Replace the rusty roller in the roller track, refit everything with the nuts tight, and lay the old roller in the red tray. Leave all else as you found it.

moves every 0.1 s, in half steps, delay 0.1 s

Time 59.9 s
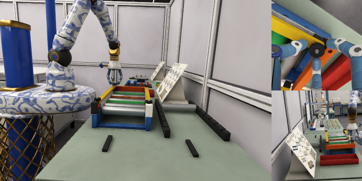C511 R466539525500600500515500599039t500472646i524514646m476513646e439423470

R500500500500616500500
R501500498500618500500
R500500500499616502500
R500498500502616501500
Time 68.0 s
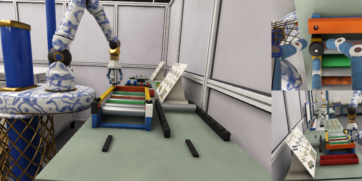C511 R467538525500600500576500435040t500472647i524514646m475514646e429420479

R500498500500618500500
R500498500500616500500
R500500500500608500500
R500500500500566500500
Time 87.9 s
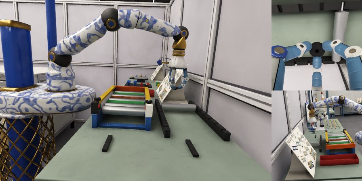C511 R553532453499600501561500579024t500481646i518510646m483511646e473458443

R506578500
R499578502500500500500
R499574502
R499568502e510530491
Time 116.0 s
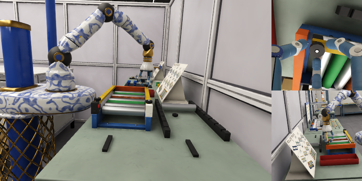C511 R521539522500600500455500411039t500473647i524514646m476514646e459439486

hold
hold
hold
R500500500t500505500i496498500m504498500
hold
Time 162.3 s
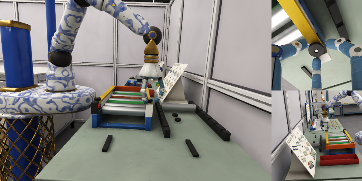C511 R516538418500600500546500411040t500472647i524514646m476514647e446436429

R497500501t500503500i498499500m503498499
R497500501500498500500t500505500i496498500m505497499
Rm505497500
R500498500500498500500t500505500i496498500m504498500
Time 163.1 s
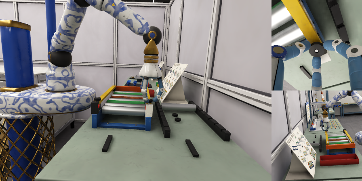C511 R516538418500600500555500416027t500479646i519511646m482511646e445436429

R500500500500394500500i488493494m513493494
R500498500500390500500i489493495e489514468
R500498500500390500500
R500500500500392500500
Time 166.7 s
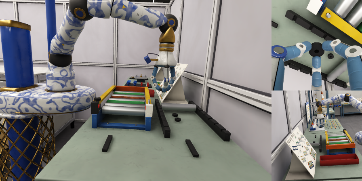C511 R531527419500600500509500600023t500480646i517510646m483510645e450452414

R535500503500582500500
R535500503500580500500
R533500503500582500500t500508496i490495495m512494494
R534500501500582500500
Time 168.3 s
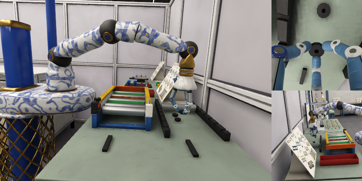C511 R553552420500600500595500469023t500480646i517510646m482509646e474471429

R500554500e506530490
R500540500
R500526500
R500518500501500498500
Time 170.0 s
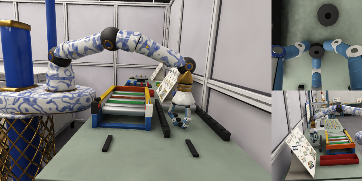C511 R553566420500600500596500470028t500478646i519511646m481511646e476479427

R500468500i504502501m497502501
R498446499t500498501m498502501
R498424499
R500406500
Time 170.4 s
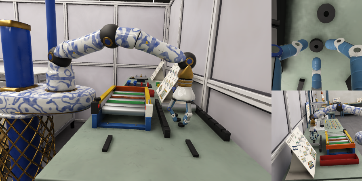C511 R553559420501600500596499471038t500473646i523513646m477513646e475475427

R498398499501502503500t500499500
R487394499501512503500
R472404500500526500500
R448432501500550500500e449426488
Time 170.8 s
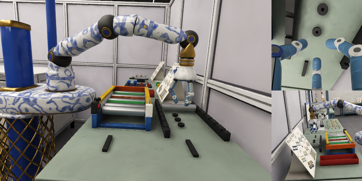C511 R552537420500600500594500467039t500472647i524513647m476514647e472465429

R426464501501570503500
R416484500501580503500
R411496501502584501500
R409500500502584501500
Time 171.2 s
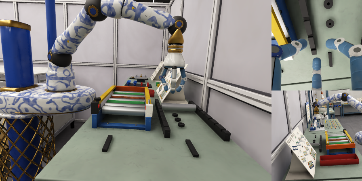C511 R538527420501600499569499427039t500472647i524513647m476514647e458447428

R412500499501582503500
R412500499501584503500
R412500499502584501500e442452526
R412500499502584501500
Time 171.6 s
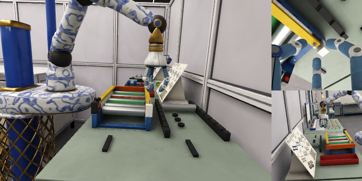C511 R518527420501600499511499401039t500472647i524513647m476514647e444433434

R415500498503582503500
R414500500501582503500
R415500498501582503500
R415500498502582501500
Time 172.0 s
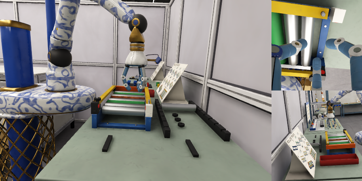C511 R499527420501600499449500414039t500472647i524513647m476514647e432424442

R412500499502584501500
R414500500501582503500
R416500499501580503500
R416502499501580503500
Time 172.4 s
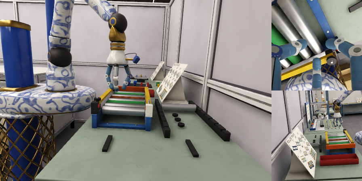C511 R480527420501600500408501461039t500472647i524513647m476514647e421418452

R420508500499576502500
R442522500499556502500
R464532498501534503500
R484524498501516503500
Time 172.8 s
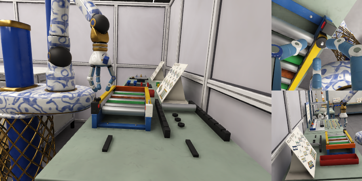C511 R463530420501600500401501514039t500472647i524513647m476514647e413416458

R496508500
hold
hold
hold
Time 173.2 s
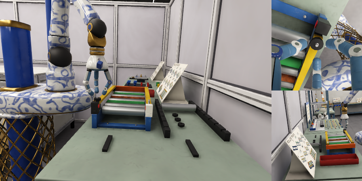C511 R461533420500600500402500521039t500472647i524513647m476514647e413416457

hold
R500514500
R499526502
R499526502
R500518500
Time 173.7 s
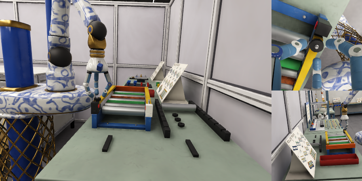C511 R461536420500600500402500521039t500472647i524513647m476514647e415416456

R500508500
R500502500
hold
hold
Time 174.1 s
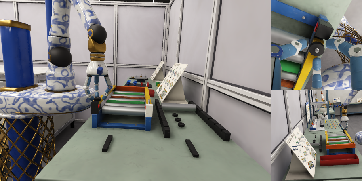C511 R461538420500600500402500521039t500472647i524513647m476514647e416417454

Rt500505500i495498500m504497500
R500500500500498500500
Rt500505500i495498500m504497500
R500500500500498500500t500503500i498499500m502499500
R500500500500498500500t500505498i494496497m506497497
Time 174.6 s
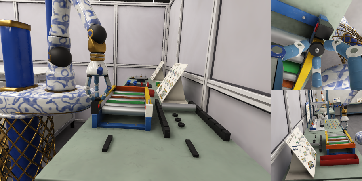C511 R461538420500600500402500520030t500477647i519512647m480511647e416417454

R500500500500490500500t500502500i498499500m502499500
R500498500500450500500t500504499i495497498m505497498
R500498500500406500500t500509497i488493495m512493495
R500500500500386500500t500515493i482489489m520490489
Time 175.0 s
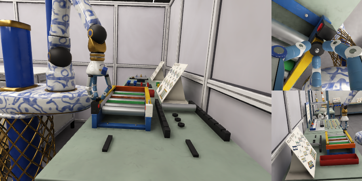C511 R461538420500600500400500493024t500480646i517510646m481509646e416417454

R500502500500382500500t500511495i486490492m517493492
R500502500500384500500t500505498i493494496m511498496
R501504498500384500500i493496497m509498497
R501504498500382500500t500502499i492495496m510497496e496502490
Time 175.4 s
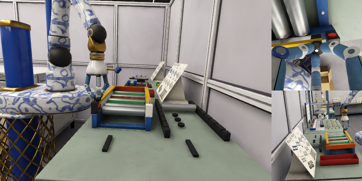C511 R461538421500600500442500418016t500486644i514508644m484507645e416417454

R501506498500382500500
R501506498500382500500t500501499i493496496m509498496
R502506501498382499500i494497497m508499497
R500506500500384500500
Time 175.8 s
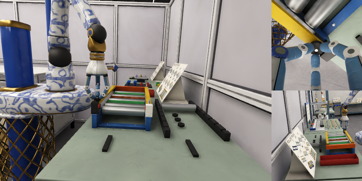C511 R461538420500600500528500404016t500485644i514508644m484506645e415417453

R500506500500382500500t500504499i491495496m511497495
R500506500500384500500t500506497i488494493m514495493
R500506500500382500500t500507497i487493493
R500506500500382500500i488493493
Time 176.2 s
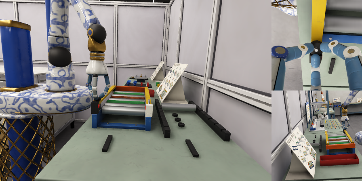C511 R461538421500600500592500461016t500485643i514508644m484506645e414417453

R501506498500384500500
R501508498500382500500e498502484
R501508498498384499500e495502485
R501508498498384499500
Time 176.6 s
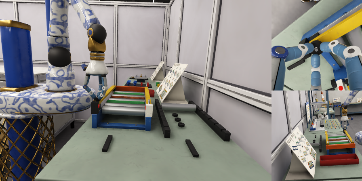C511 R461538421500600501588500547016t500485643i514507644m485506645e414417452

R501508498500382500500
R501508498500384500500
R501508498498384499500t500507497i486493493m514494492
R501508498498382499500
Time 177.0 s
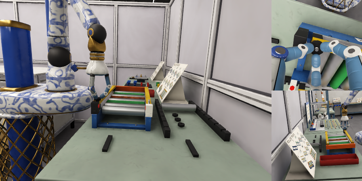C511 R461538421500600500518500598016t500485643i515508644m485507645e413417450

R501508498500384500500
R501510498500382500500e494504478
R501510498500390500500e492504477
R501510498500432500500e495504481
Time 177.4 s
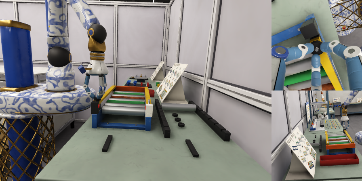C511 R461538421500600500435500576016t500486643i514508644m484507645e412417449

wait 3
R503508499t500505498i488493494m513495494
R503506499t500498500i497498498m505499498
R501504498500502500500t500489502i506504501m495505501
R501502498500512500500t500486503i510506502m491507502
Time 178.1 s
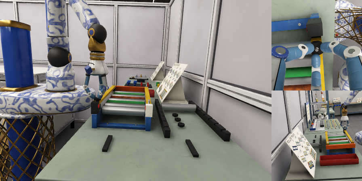C511 R461538421499600500422499562016t500486643i514508644m484507645e411417448

R501502498501552498500t500485504i512507503m490508502
R500500500501596498500t500493502m491506502
R500498500500616500500t500498501i503502501m497502501
R500500500500618500500t500501500
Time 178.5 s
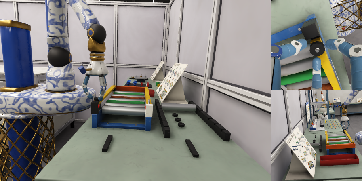C511 R461538420500600501451500587041t500471647i525514646m476514646e412417449

R500500500500616500500i499499500m501499500
R500498500500618500500
R500498500502618501500
R500500500502616501500
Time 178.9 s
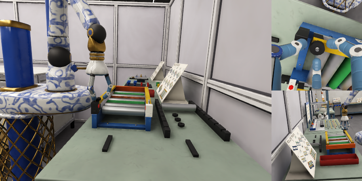C511 R461538420500600500538500592041t500472647i525514647m475514647e413417451

R500500500500616500500
R500500500500618500500
R500500500502618501500
R500500500502616501500
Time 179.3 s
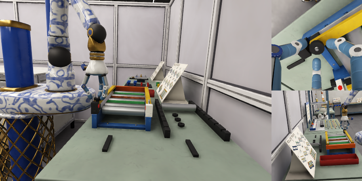C511 R461538420500600500596500529041t500472647i525514647m475514647e414417452

R500500500500616500500
R500500500500618500500
R500500500500616500500
R500500500500618500500
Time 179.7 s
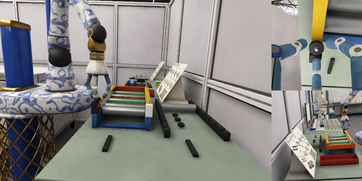C511 R461538420500600500583500444041t500472647i524514647m475514647e414417453

R500498500500618500500
R500498500500616500500
R500500500501616498500
R500500500501618498500
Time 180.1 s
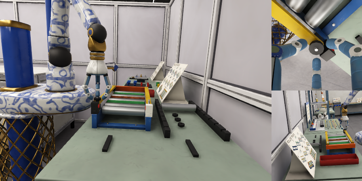C511 R461537420500600500508500400041t500472647i524514647m475514647e415417454

R500500500500616500500e497500497
R500500500500614500500
R500500500500618500500
R500502500500618500500
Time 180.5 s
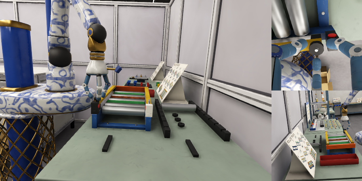C511 R461538420500600500427500431041t500472647i524514647m475514647e415417454

R500504500500618500500
R500504500500608500500
R500502500500568500500
hold
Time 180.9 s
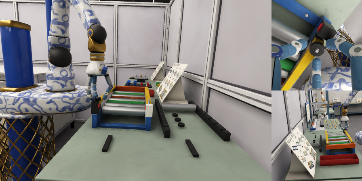C511 R461538420500600500401500512041t500472647i524514647m475514647e416417454

hold
hold
Rt500505500i495498500m505498500
R499500502500498500500
